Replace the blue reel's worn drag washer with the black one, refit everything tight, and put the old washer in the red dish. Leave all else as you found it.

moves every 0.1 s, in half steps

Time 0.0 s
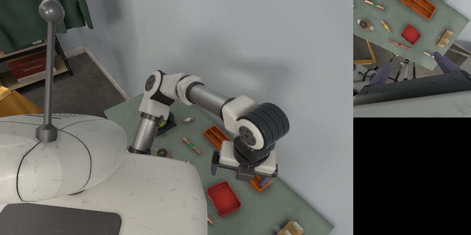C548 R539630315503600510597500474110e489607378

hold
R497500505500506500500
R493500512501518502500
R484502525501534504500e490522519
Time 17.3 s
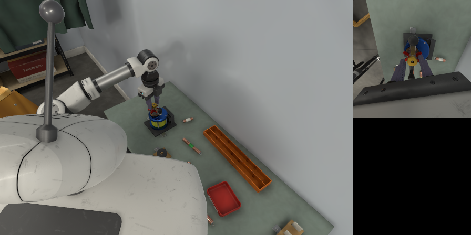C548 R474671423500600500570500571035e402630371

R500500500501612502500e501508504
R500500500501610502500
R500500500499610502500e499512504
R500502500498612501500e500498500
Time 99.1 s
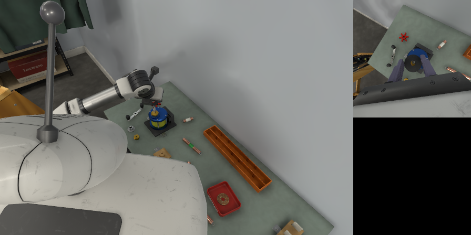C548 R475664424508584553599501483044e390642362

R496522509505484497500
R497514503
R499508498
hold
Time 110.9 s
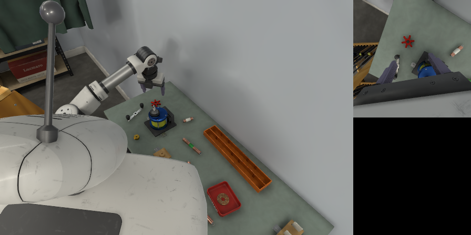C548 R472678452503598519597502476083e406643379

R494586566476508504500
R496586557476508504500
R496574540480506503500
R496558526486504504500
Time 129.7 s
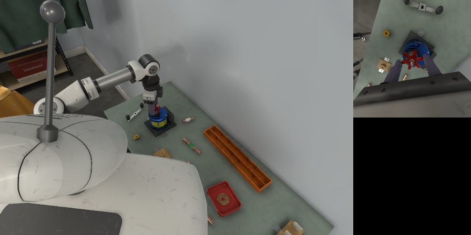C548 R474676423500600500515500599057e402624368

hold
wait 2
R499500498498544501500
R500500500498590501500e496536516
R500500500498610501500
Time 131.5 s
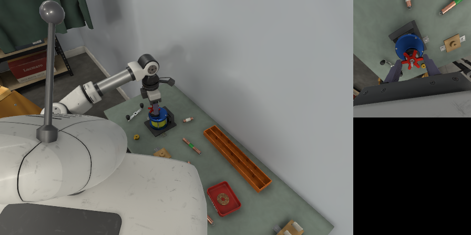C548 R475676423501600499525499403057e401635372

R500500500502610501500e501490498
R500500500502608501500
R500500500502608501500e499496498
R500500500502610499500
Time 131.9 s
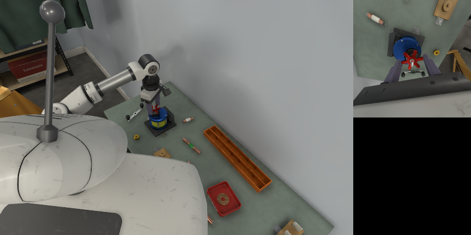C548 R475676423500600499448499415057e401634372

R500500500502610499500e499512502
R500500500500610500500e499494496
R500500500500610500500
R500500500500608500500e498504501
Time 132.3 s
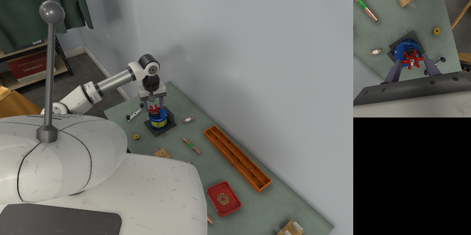C548 R475676423500600500402500479057e401635372

R500500500500608500500e499492496
R500500500500610500500
R500500500500602500500
R500500500500564500500
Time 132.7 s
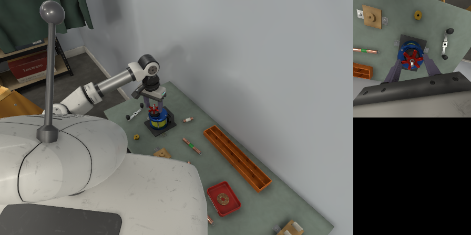C548 R475676423500600500416500554057e401637373

R500500500500524500500
hold
hold
R500500500500500500511
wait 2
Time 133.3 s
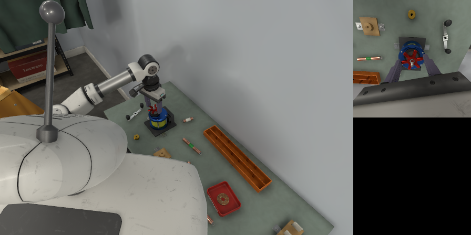C548 R475676423500600500422500563057e401638373

hold
hold
hold
R500500500500492500500
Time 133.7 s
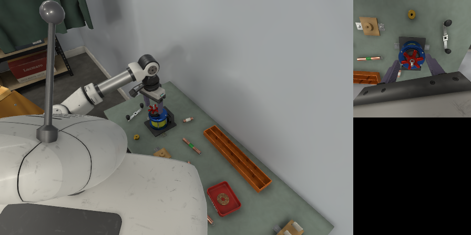C548 R474676423500600500422500563068e401638373

R500500500500456500500
R500500500500416500500
R500500500500396500500e501464487
R500498500500394500500
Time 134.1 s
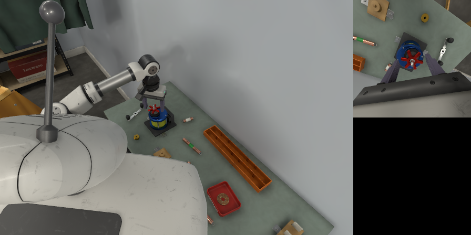C548 R475676423500600500401500517068e401633372

R500498500500394500500
R500500500499392498500
R500502500502392499500
R500500500502392499500e500488494
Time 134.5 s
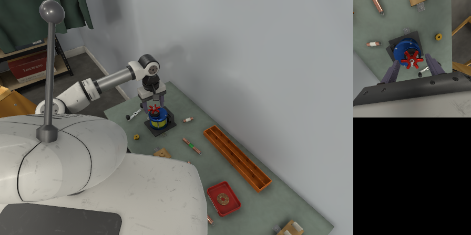C548 R474676423500600500419500441068e402626369

R500500500500392500500
R500500500499392498500e498502501
R500498500502394499500e499506502
R500500500502394499500e499498498
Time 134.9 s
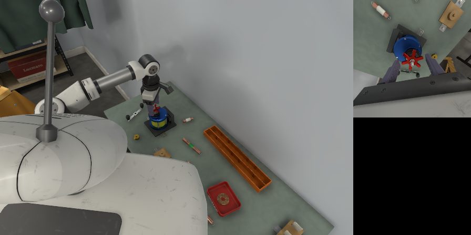C548 R475676423500600500485500401068e402626369

R500500500500392500500e501504502
R499500498499392498500
R500502500499392498500e498506501
R500500500500392500500e500500500
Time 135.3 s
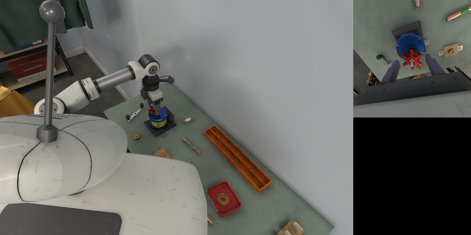C548 R474676423500600500560500420068e402625369

R500500500500392500500e501502502
R500500500502392499500e500500500
R500500500502394499500e499496498
R500500500500394500500e501502502
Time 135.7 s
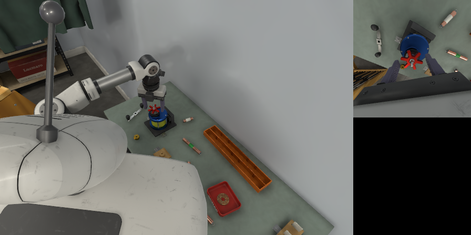C548 R475676423500600500599500486068e402625369

R500500500500392500500
R500500500500392500500e499506502
R500498500502392499500
R500500500502392499500e498506501
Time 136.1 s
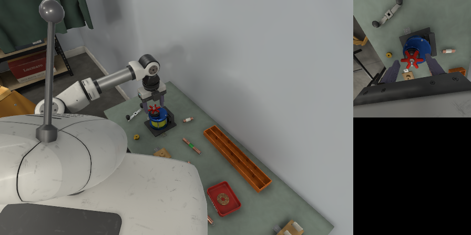C548 R475676423500600500579500561068e402625369

R500500500500392500500e501506502
R500502500499400498476
R500500500500430500500
R499498498500462500500
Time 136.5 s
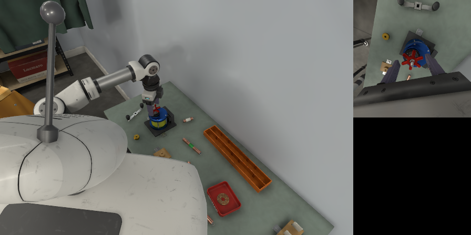C548 R474676423500600500523500597068e402623368

hold
R498500501500496500500
hold
hold
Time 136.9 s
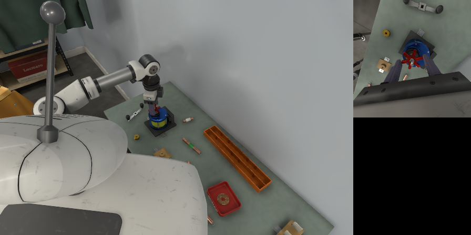C548 R475676423500600500516500599057e402623368

hold
hold
R500500500500546500500
R500500500500592500500
R500500500500612500500
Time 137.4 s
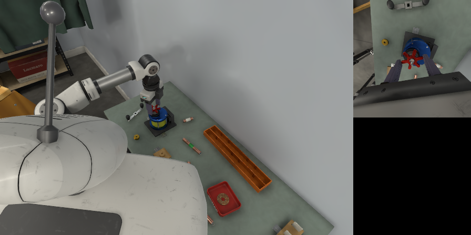C548 R475676423500600500556500583057e402626369

R498500501501612502500e496542517
R500500500501612502500
R500500500499612502500
R500500500499612502500
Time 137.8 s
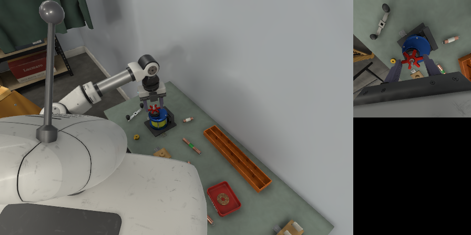C548 R475676423501600500599499515057e401634372

R500500500499612502500e501502502
R501500502499612502500
R501500502501612502500e504488499
R501500502501612502500e501490498
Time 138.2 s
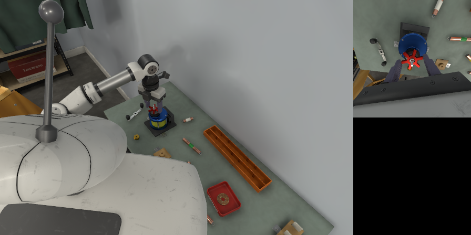C548 R474676423501600499578499438057e401635372

R500500500502612501500
R502500499502612501500e502494499
R502500499502614501500
R502500499502614501500e502500501
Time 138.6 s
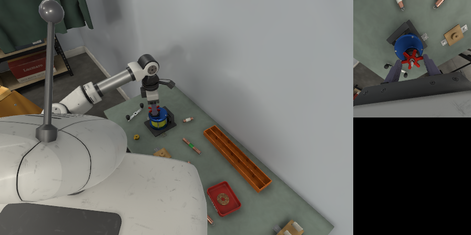C548 R474676423501600499507499400057e401635372

R502500499502612501500e501490498
R502500499502612501500
R502500499500612500500e499496498
R502500499500612500500e499494496
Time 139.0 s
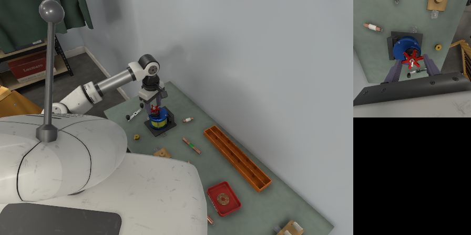C548 R474676423500600500432500427057e401635372

R501500498500608500500
R501500498500578500500
R501500498500546500500
R501500498500530500500e501486496
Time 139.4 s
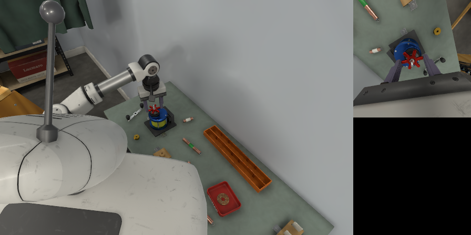C548 R474676423500600500405500469057e401637373

R501500498498528501500e500476492
R501500498498528501500
R501500498498526501500
R501500498500526500500
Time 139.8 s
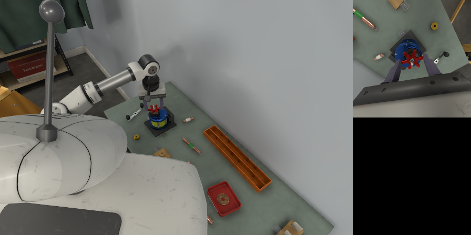C548 R474676423500600500401500488057e401634372

R501500498500528500500
R501500498498530501500
R501500498498528501500
R501500498500522500500
